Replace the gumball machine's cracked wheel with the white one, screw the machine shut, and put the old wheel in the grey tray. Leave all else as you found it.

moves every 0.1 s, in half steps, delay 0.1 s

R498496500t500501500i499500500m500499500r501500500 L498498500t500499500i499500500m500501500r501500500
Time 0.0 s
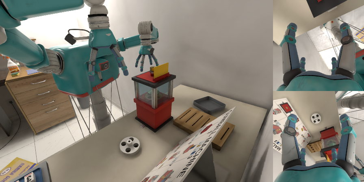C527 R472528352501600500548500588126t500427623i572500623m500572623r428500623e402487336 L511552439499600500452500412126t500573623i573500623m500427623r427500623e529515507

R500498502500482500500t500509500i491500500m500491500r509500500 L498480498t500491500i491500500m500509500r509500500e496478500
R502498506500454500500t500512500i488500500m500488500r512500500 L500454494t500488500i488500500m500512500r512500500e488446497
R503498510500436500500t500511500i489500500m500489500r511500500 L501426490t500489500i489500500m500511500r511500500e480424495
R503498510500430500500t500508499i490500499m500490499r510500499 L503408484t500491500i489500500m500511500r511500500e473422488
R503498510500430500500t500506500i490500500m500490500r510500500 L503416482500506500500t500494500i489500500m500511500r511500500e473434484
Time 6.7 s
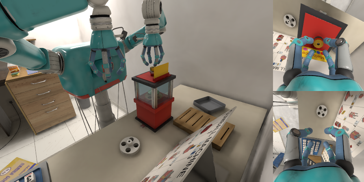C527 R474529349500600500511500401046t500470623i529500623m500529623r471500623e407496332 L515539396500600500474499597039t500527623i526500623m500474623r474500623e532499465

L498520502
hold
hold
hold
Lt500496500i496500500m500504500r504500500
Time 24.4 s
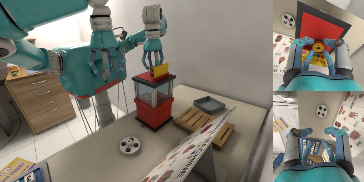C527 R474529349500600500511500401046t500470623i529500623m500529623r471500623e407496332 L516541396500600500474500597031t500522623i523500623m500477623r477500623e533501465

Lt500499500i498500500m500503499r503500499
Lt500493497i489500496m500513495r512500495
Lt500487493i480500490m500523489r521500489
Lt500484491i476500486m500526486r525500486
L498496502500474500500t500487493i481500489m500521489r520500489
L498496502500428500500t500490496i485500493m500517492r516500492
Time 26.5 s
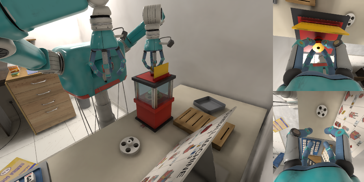C527 R474529349500600500511500401046t500470623i529500623m500529623r471500623e407496332 L516541396500600500514500401026t500519622i520500622m500480622r481500622e528488468

L498494504498384500500
L498494504500384500500
L498494504500384500500e478472501
L496494504500384500500
L496494504500384500500
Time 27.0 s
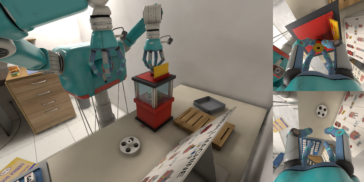C527 R474529349500600500511500401046t500470623i529500623m500529623r471500623e407496332 L516541396500600500597500475026t500519622i519500622m500480622r480500622e523481468

L496494504500384500500
L496494502500384500500
L496494502500384500500
L496494502500384500500
L496494502500410500500t500487493i480500489m500520489r521500489
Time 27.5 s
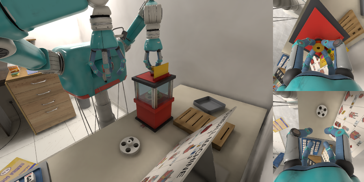C527 R474529349500600500511500401046t500470623i529500623m500529623r471500623e407496332 L516541396500600500568500574026t500519622i519500622m500480622r480500622e516475468

L496494502500456500500t500485492i478500487m500523487r523500487
L498494502500488500500t500490496i485500493m500515493r516500493
Lt500488494i483500491m500518491r518500491
Lt500490496i485500493m500516493r516500493
Lt500495498i492500497m500508497r508500497
Lt500499500i499500500m500501500r501500500
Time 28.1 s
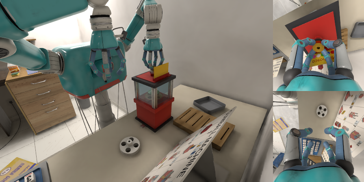C527 R474529349500600500511500401046t500470623i529500623m500529623r471500623e407496332 L516541396500600500542500591028t500520623i521500623m500479623r479500623e515474468

Lt500501500i501500500m500499500r499500500
Lt500503500i502500500m500498500r498500500
Li502500499m500498499r498500499
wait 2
L498498502i501500500m500499500r499500500
L498492502500524500500t500502500i502500501m500498501r498500501
L498482502500570500500i502500501
L498478500500604500500i502500501
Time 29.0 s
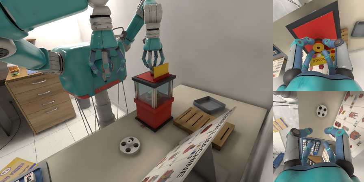C527 R474529349500600500511500401046t500470623i529500623m500529623r471500623e407496332 L516540396500600500548500587034t500523623i523500622m500476622r476500622e515474468

L498480500500614500500r499500500
L498486502500616500500t500501500r499500500
L498494502500616498500i501500500e518516501
L498498502500616498500
L498496500500616500500
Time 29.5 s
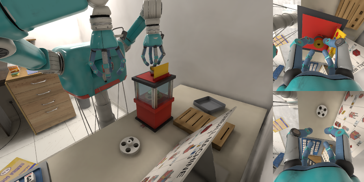C527 R474529349500600500511500401046t500470623i529500623m500529623r471500623e407496332 L516537396500600500600500504037t500525623i525500623m500475623r475500623e521479468

L500498500500616500500
L500498502500616500500
L498498502500616500500
L498496502500616500500
L498496502500616500500e510516495
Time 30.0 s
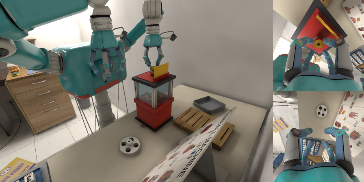C527 R474529349500600500511500401046t500470623i529500623m500529623r471500623e407496332 L516537396500600500542500409037t500526623i526500623m500475623r475500623e527487468

L498498500500616500500
L498498500500616498500
L498498502500616498500
L498498502502616500500
L498498502502616500500
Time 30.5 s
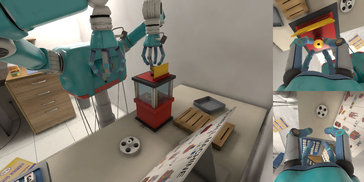C527 R474529349500600500511500401046t500470623i529500623m500529623r471500623e407496332 L516537396500600500440500420037t500526623i526500623m500475623r475500623e530492467

L498496500500616500500
L496498502500616500500
L496498502500616500500
L498498502500616500500e504512496
L498500500500616500500
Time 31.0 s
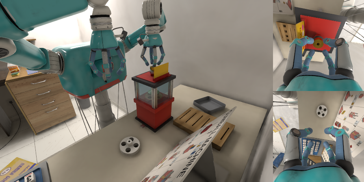C527 R474529349500600500511500401046t500470623i529500623m500529623r471500623e407496332 L516537396500600500401500515037t500526623i526500623m500475623r475500623e532496466

L498504500500616500500
L498512502502616500500
L500516502500616500500
L500516502500590500500
L498506502500544498500
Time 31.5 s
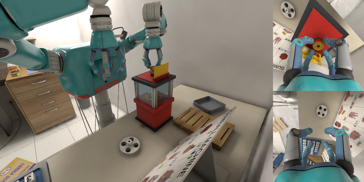C527 R474529349500600500511500401046t500470623i529500623m500529623r471500623e407496332 L516540396500600500456500590037t500526623i526500623m500475623r475500623e533501465

hold
hold
hold
Lt500496500i496500500m500505500r505500500
hold
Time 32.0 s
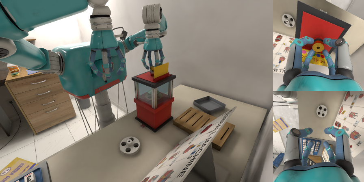C527 R474529349500600500511500401046t500470623i529500623m500529623r471500623e407496332 L516541396500600500474500597036t500525623i525500623m500475623r475500623e533502465

Li496500500m500505500r505500500
Lt500496500i495500500m500501500r504500500
Lt500499500i497500499m500505499r504500499
Lt500493497i488500495m500513494r512500494
Lt500489494i482500491m500520490r518500490
hold
